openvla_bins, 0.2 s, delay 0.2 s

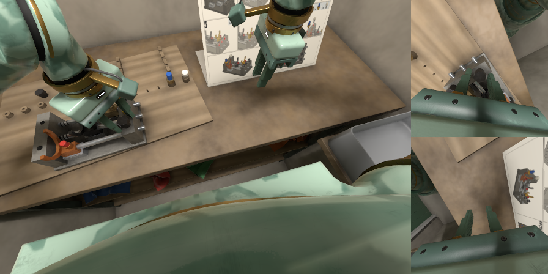R 138 -153 380, -1 40 91, -15 -91 40, 30. L -197 -39 353, 0 40 92, -48 81 -35, 36. Base. Camera 1252, 0 -41 -91

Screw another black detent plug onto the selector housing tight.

128 128 128 128 128 128 70 128 128 128 128 92 44 83 128 128 128
